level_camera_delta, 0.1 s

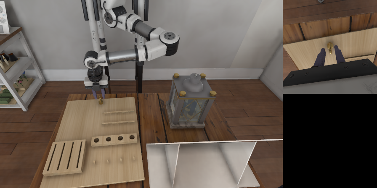R -210 585 623, 1 100 0, 99 0 16, 30. Base. Camera 646, 2 67 74, 100 -3 0

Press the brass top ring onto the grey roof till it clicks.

R500518500500500500500
